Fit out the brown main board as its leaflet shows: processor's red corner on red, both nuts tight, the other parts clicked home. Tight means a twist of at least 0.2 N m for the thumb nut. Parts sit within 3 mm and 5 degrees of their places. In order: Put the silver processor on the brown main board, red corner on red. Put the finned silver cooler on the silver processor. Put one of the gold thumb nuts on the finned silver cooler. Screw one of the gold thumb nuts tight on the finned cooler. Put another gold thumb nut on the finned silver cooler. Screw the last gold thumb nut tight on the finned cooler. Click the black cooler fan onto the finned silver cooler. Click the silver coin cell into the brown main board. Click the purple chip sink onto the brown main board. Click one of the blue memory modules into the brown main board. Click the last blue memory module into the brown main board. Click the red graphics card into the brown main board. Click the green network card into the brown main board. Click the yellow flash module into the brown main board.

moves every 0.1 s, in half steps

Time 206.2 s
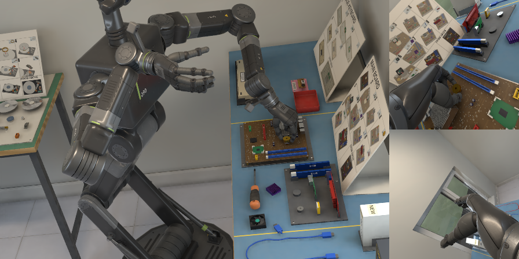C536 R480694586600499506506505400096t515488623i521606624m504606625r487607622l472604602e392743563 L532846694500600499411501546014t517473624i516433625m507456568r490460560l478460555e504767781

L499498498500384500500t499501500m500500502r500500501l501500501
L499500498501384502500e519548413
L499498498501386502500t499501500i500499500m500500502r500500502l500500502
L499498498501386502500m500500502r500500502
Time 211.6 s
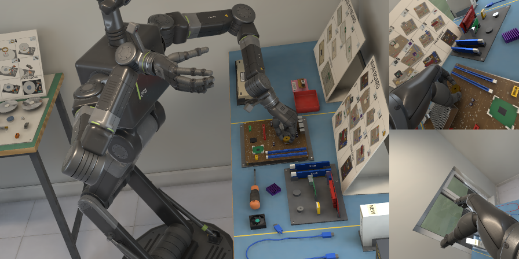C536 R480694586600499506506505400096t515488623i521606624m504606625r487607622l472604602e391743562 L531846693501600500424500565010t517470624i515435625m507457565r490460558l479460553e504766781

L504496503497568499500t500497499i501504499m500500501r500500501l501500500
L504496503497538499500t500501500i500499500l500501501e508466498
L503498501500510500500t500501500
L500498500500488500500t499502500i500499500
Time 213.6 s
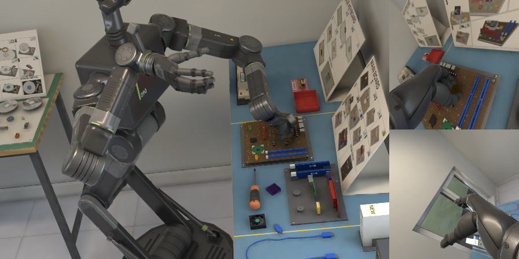C536 R480695586600499506506505400096t515488623i521606624m504606625r487607622l472604602e391743562 L532846693500600499438499422012t515472625i515434625m506457574r490460566l479461560e506784752

L499498503499596498500t501486496i502514496
L499498503499610498500m500500497r500500497l501500497e501456586
L499498503500614500500t501486496m500500497r500500497l500500497
L499498503500616500500t500486496m500500497e489448590
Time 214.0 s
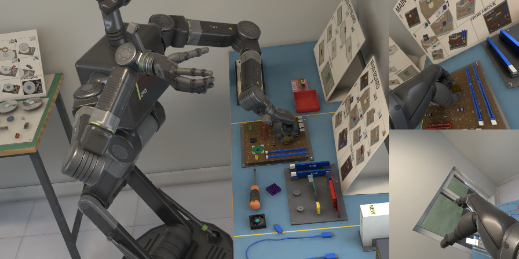C536 R480695586600499506506505400096t515488623i521606624m504606625r487607622l472604602e391743562 L532846693500600500400500490010t516470624i515435625m506457570r490460562l479461556e507777767

L501498502499616498500m500500497r500500497l500500498
L501496502499614498500i502513496m500500497l501499498
L499498503499608498500m500500497r500499497l501499498e491448550
L499498503497598499500t500490497i502510497r500500498l500500499
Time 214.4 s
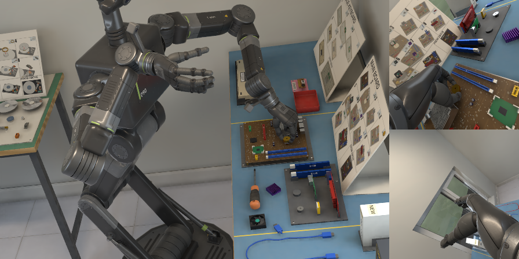C536 R480695586600499506506505400096t515488623i521606624m504606625r487607622l472604602e391743562 L531846693500600501424500565010t516470624i515435625m506457566r491459559l479460553e504767781

L501496502497570499500t500497499i501504499m500500501r500500501l500501500
L503496501497540499500t500501500i500501500m500500502l500501501
L502496499498516501500t500502500i500499500
Lt499502500i500498500l500500501
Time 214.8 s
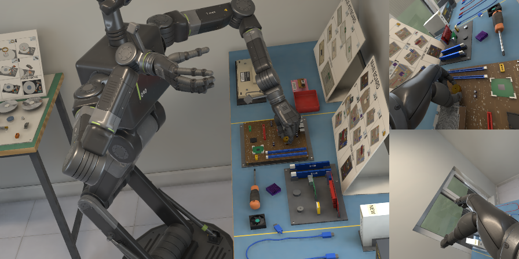C536 R480695586600499506506505400096t515488623i521606624m504606625r487607622l472604602e392743562 L532846693501600499450501587012t517472624i515434625m506457567r491459560l479461554e505760782

L500498500500502500500t499502500i500498500
hold
hold
L498498501500492500500t500502500m500500502r500500502l500500502
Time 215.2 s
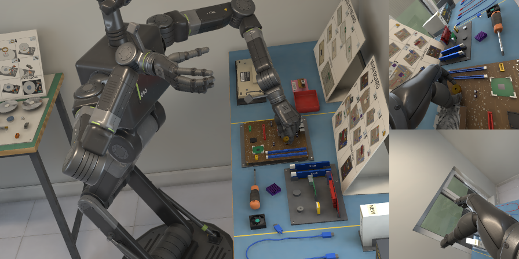C536 R480695586600499506506505400096t515488623i521606624m504606625r487607622l472604602e392743563 L532846693501600499451501587015t516474624i515432625m506457567r491459560l479461554e505760782

L498498501500480500500t499502500i500499500m500501503
L496500502500452500500m500501504l501501502
L498500501500426500500r499500502l500500502e493544492
L500498500498404501500m500500502l500500502
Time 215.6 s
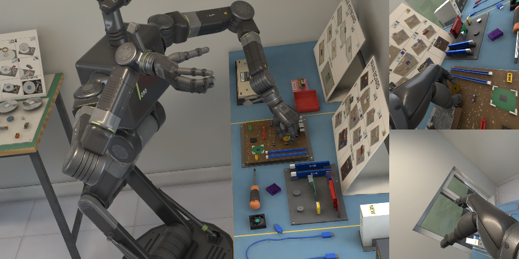C536 R480695586600499506506505400096t515488623i521606624m504606625r487607622l472604602e392743563 L532846694500600500427500568017t516476624i515431625m506458571r490459562l479461557e504766782

L502496499498392501500m500500502r500500502e511548449
L500500500500386500500m500499502r500500502l500500502
L499498498502386499500r500500502e517548414
L499498498501384502500m500499501r500500502
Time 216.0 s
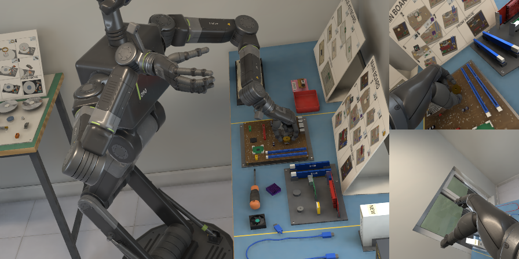C536 R480695586600499506506505400096t515488623i521606624m504606625r487607622l472604602e392743563 L532846693500600499400500496017t516476624i515431625m506457573r490459565l478461559e506776770

L500498500501384502500m500499501e508544405
L496500502501390502500
L496498502503402501500t500498500i500502500
L496498502503432501500t500495500i500504500
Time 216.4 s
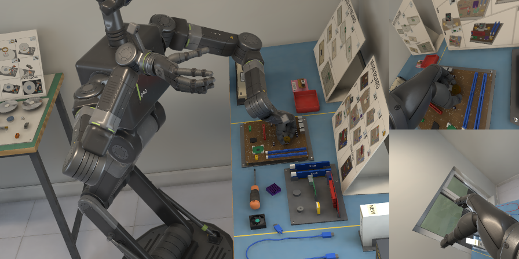C536 R480695586600499506506505400096t515488623i521606624m504606625r487607622l472604602e392743563 L532846693500600498431499428017t516475624i515431625m506457574r490459566l478461560e506785753

L498498501501462502500i500504500
L499498503501490502500t500496500i500505500
L499498503500514500500t499500500i500501500e506488506
L499498503500546500500t500495499i500505499m500500499r500500499l501500499
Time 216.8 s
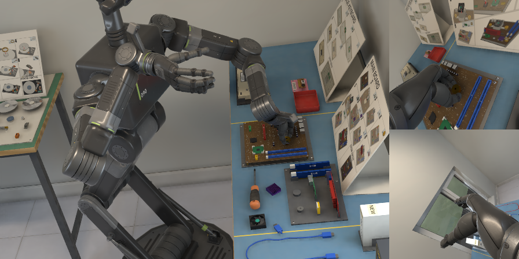C536 R480695586600499506506505400096t515488623i521606624m504606625r487607622l472604602e392743563 L532846693500600499440499420013t515472625i515434626m506456574r490459566l478461560e506786750

L499498503499574498500t500491497i501509497m500500497r500500497l501500497
L499500503499596498500t501488497i502511497
L499498503499608498500t500488497i502511497m500500497r500500497l501500497e501456581
L499498503501614497500i502511497m500500497r500500497l501499497
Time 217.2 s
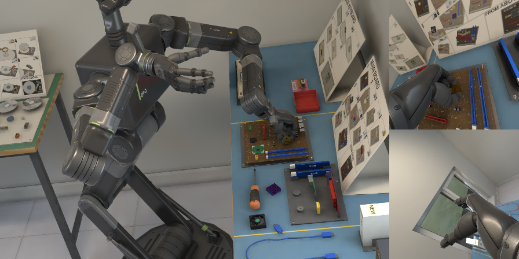C536 R480695586600499506506505400096t515488623i521606624m504606625r487607622l472604602e392743562 L532846693500600499405500470010t517471624i516436625m506456571r490460563l479461557e507779763

L499498503501616497500t499488497m500500497
L499498503500616500500m500500497r500500497l500500498e484450584
L499498503500614500500m500500497l500500498
L498498501497610499500t497488497m500500497r500499497l500500498e491446550
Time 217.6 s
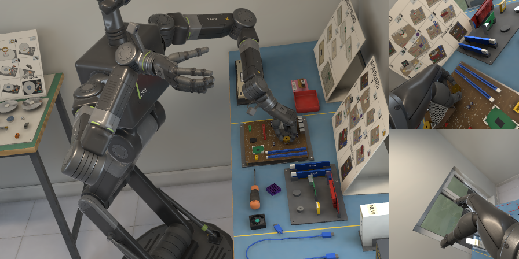C536 R480694586600499506506505400096t515488623i521606624m504606625r487607622l472604602e391743562 L532846693500600501413500549010t519470624i516435625m507456567r490460559l479460554e504769779

L498498501497598499500t497491498i501509498r500500498
L504496503497568499500t498498499i500503499m500500501r500500501l500500501
L505496504497538499500t498502500i501500500m500500502
L505498504499512498500t497503500i500499500
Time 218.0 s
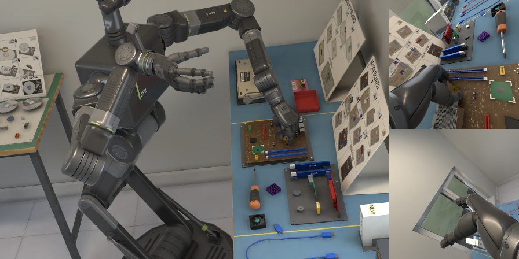C536 R480695586600499506506505400096t515488623i521606624m504606625r487607622l472604602e391743562 L531846693501600499448501585010t521470624i516435625m507456566r490460559l479460553e505761782

L505498504500488500500t497503500i500498500
L501500502501456502500t499503500i500498500
L500498500499426503500i500498500e495542491
L499498498498404501500
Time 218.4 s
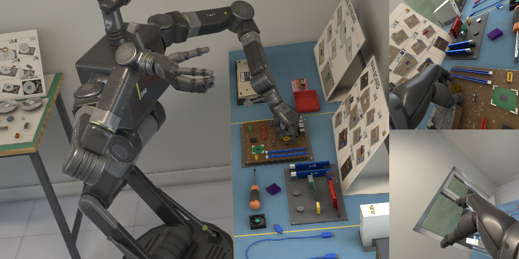C536 R480695586600499506506505400096t515488623i521606624m504606625r487607622l472604602e392743562 L532846694500600500427500568015t519474624i516432625m507456567r490460560l479460554e504766782

L501496497499392498500t499501500m500500502r500500502l500500501
L499498498500386500500t498501500m500500504l500500502e516550428
L499498498500384500500t497501500m500500505r500500502
L500498500501382502500m500501503r500500502l500500502e514546404
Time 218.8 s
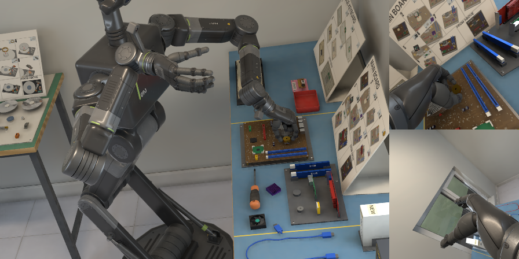C536 R480694586600499506506505400096t515488623i521606624m504606625r487607622l472604602e392743563 L532846693500600498400500496016t517475624i516431625m507456571r490460562l479460555e506776770

L498500501501386502500m500500502
L498498501503390501500t499501500m500500502r500500502l500500502
L496500500503402501500t499498500i499502500r500500503l501501503e496534420
L497498499501430502500t499496500i499505500
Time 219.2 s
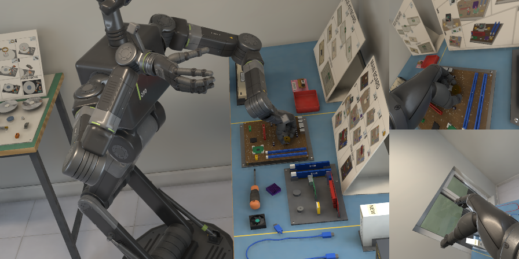C536 R480695586600499506506505400096t515488623i521606624m504606625r487607622l472604602e392743563 L532846693500600499431499428016t515475624i515431625m507457573r491460564l479461558e506785753

L498498501501460502500t500496500i500505500
Lt500496500i500505500
Lt500499500i500503499
L498498501500504500500t501494499i501507498m500500499r500500499l500499499
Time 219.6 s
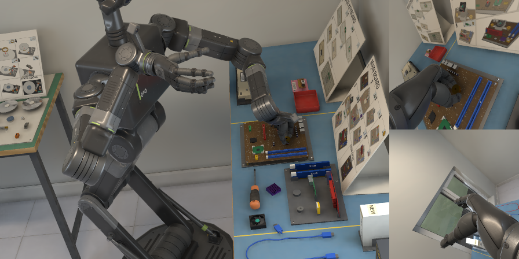C536 R480695586600499506506505400096t515488623i521606624m504606625r487607622l472604602e392743562 L532846693500600499444499417012t515473624i515435626m507457574r491460566l479461559e506787749

L498498501500506500500t501489497i502512496m500500497r500500497l500500497
L498498501500512500500t501488496i502513496
L497498504500518500500i502514496m500500497r499500497l501500497
L497498504500526500500t501488497m500500497r499500497
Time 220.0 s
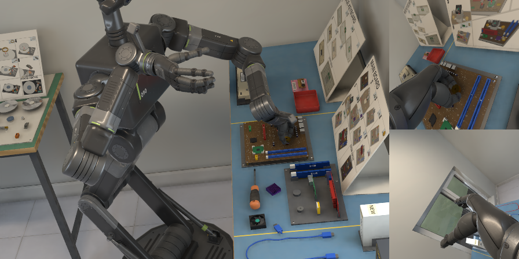C536 R480695586600499506506505400096t515488623i521606624m504606625r487607622l472604602e392743562 L532846693500600499438499422010t515471624i515436625m507457571r490460563l479461556e506786750

L497498504500530500500m500500497r500500497l501499498
L496498502500522500500t499490498i501511497m500500497r500500497l500500498
Lt498495499i501507499m500500497l500500498
Lt497496499i501506499m500500497r500499498l500499498
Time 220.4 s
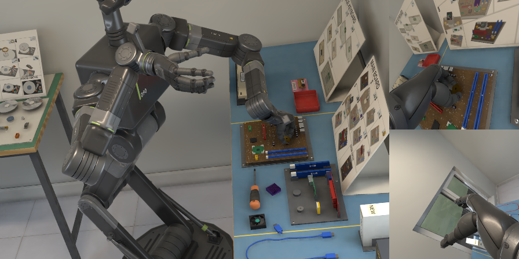C536 R480695586600499506506505400096t515488623i521606624m504606625r487607622l472604602e392743562 L532846693499600500427499432010t517471624i515435625m507457567r490460560l479461554e506785753

Lt497495499i501508498m500499498l500499499
L499498503497504499500t497493498i501510497l500499499
L499498503497516499500t499487496i503516495r500499499l500499500
L499498503500528500500t500479493i504522492
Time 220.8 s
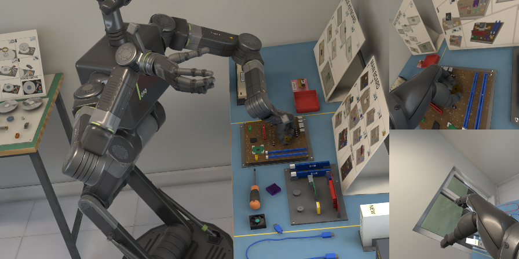C536 R480695586600499506506505400096t515488623i521606624m504606625r487607622l472604602e392743562 L532846693500600499424499435011t516471624i515436625m507456565r490459558l479459552e506784755

L498498501500534500500t500475491i505526490m500500499l500499499e505482522
L500498500500536500500t499472489i505529487r499499499
L500498500500536500500t500468487i503533484m500499499
L500498504500536500500t503465483i499534481r500499499
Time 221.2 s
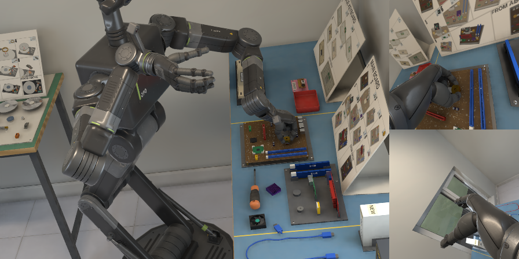C536 R480695586600499506506505400096t515488623i521606624m504606625r487607622l472604602e391743562 L532846693500600499410499456008t515470624i519438625m507455564r490458557l478458551e507781759

L498498508500536500500t504461480i504538478
L496498509500534500500t505461480i507537479m500500499
L496498509500528500500
L498498508500520500500t501463481
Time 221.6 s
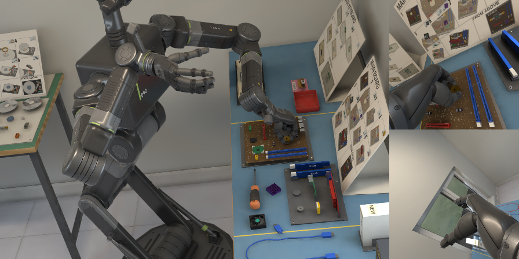C536 R480695586600499506506505400096t515488623i521606624m504606625r487607622l472604602e391743562 L532846693500600499402499478008t519468624i516437625m507455563r490457556l478458551e506779765

hold
L498498508501504502500
hold
hold
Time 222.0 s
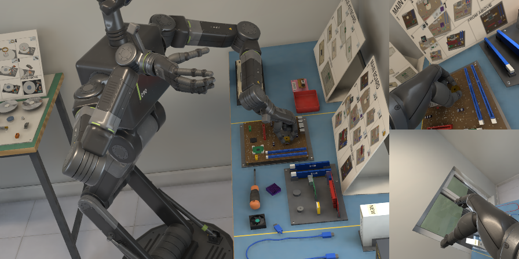C536 R480695585600499506506505400096t515488623i521606624m504606625r487607622l472604602e391743562 L532846693499600499401499484008t520468623i515437625m507455562r490457556l478458551e506779766

L499498507500514500500
L499498507500532500500e498482526
L499498507500540500500t497464481i508539478
L499498507500542500500
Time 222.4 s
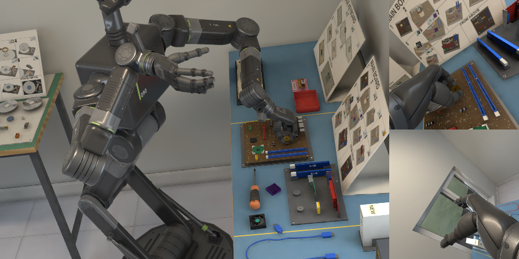C536 R480695586600499506506505400096t515488623i521606624m504606625r487607622l472604602e391743562 L532846693499600499400499501007t522468623i515437625m507455562r490457556l478458551e506776770

L499498507500542500500
L501498511502540499500t494466483
L502496512500532500500
L502496512500524500500
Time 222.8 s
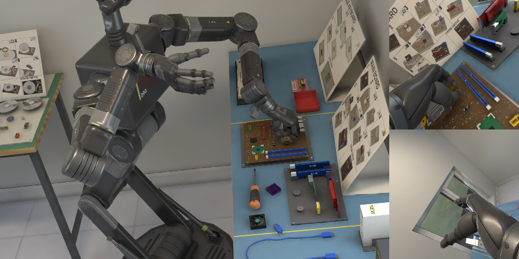C536 R480695585600499506506505400096t515488623i521606624m504606625r487607622l472604602e391743562 L531846691499600499404499530000t521462622i517442624m507455562r490457556l478458551e505773776

L505498518503512501500t499470484i506533481
Lt498478488i506532481e500490509
Lt498478488
Lt492511507i498492503m499502512r500503510l501503508
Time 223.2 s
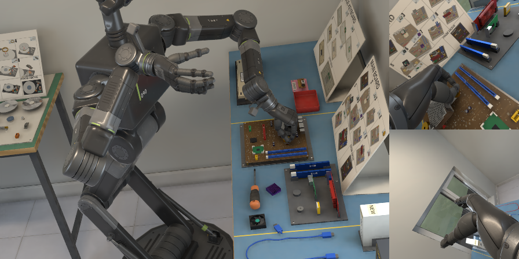C536 R480695585600499506506505400096t515488623i521606624m504606625r487607622l472604602e392743562 L532845691499600499407500536000t523450618i517446623m507455562r490457556l478458551e505772777

Lt492509507
L499506519t492508506
L498502517t490519505i500501500
L500494516t488524505
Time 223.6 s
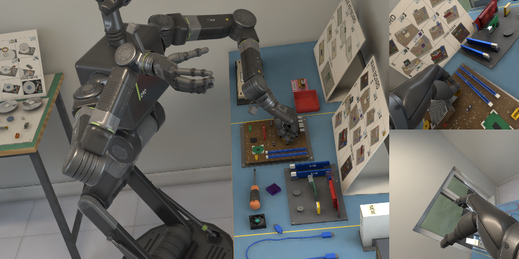C536 R480695586600499506506505400096t515488623i521606624m504606625r487607622l472604602e392743563 L532844692499600499406500535000t525448620i515438626m506457574r490460566l479461559e505771777

L500484513t485527505
L499480510t489527502i499496500
L499478503t497509500i500498500
L500484500t503502499i499494500
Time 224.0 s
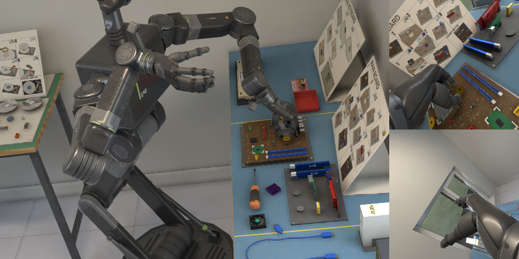C536 R480695586600499506506505400096t515488623i521606624m504606625r487607622l472604602e392743563 L532841694499600500406499534017t510479625i515438626m506457574r490460566l479461559e505770779

L501490497t505500500i500491500
L500496500t504501500
Lt502501500
hold
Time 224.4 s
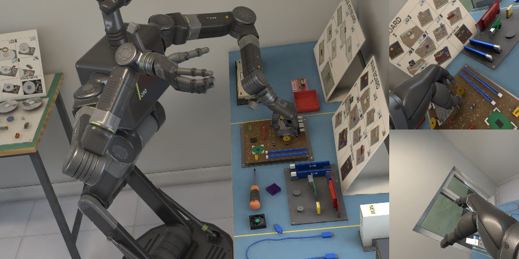C536 R480695586600499506506505400096t515488623i521606624m504606625r487607622l472604602e392743563 L532840693499600500406499534020t515478625i516429626m506457574r490460566l479461559e505769779

hold
L498498501499484498500t500499500i499501500
L498498501499470498500
L497498499500464500500e509510470
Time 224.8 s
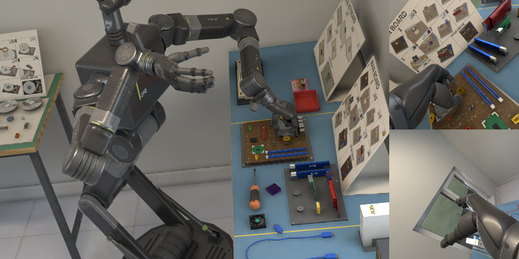C536 R480695586600499506506505400096t515488623i521606624m504606625r487607622l472604602e392743563 L532840693499600499402499522019t515477625i515430626m506457574r490460566l479461559e505771777

L500500500500462500500
L500500500502462499500
L499500503502462499500
L498498501500464500500
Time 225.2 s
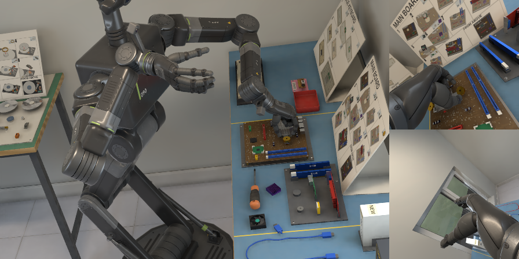C536 R480695586600499506506505400096t515488623i521606624m504606625r487607622l472604602e392743562 L532840694499600500400499494019t515477625i515430626m506457574r490460566l479461559e507773771

L498498501499464498500
L498500501501464497500
L498500501502462499500e506512465
L498500501500462500500
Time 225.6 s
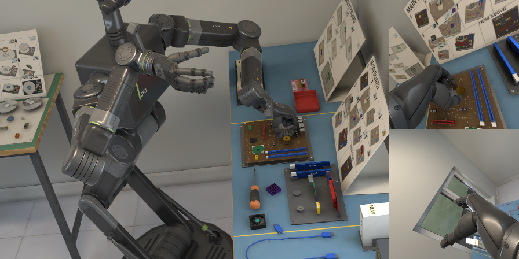C536 R480695586600499506506505400096t515488623i521606624m504606625r487607622l472604602e392743562 L532840694500600500404500472019t515477625i515430626m506457574r490460566l479461559e507777764

L498498501500462500500
L499500503500464500500
L498498501502464499500
L498500501502462499500
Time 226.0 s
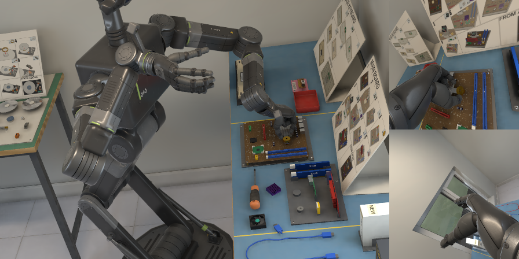C536 R480695586600499506506505400096t515488623i521606624m504606625r487607622l472604602e392743562 L532840693501600500417501444019t515477625i515430626m506457574r490460566l479461559e508780758

L498500501500462500500e500510470
L499498503499464498500
L499498503499464498500e504500473
L499500503500464500500e506492469
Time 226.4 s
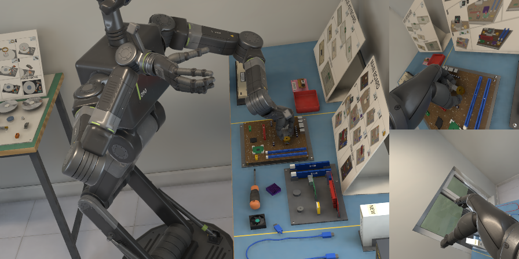C536 R480695586600499506506505400096t515488623i521606624m504606625r487607622l472604602e392743562 L532840694501600500432501426019t515477625i515430626m506457574r490460566l479461559e508782752

L500498500502466499500e508488468
L498498501502478499500
hold
hold
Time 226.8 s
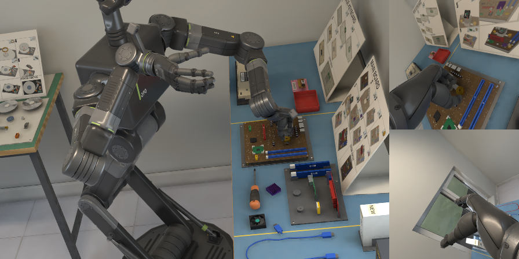C536 R480695586600499506506505400096t515488623i521606624m504606625r487607622l472604602e392743562 L532841693502600501445502416019t515477625i515430626m506457574r490460566l479461559e509780748

hold
hold
L501498502
L502498504
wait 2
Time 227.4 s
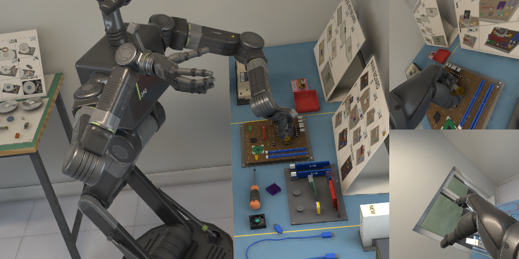C536 R480695586600499506506505400096t515488623i521606624m504606625r487607622l472604602e392743562 L532840694502600501445502416019t515477625i515430626m506457574r490460566l479461559e509780748

hold
L498504501496500502500
L498508501495498503500
L498508501
L499502503
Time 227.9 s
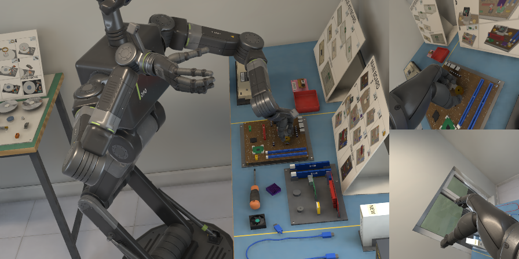C536 R480695586600499506506505400096t515488623i521606624m504606625r487607622l472604602e392743562 L532842693500600499446499416019t515477625i515430626m506457574r490460566l479461559e508781749

hold
hold
L496506502
L497514504500502500500
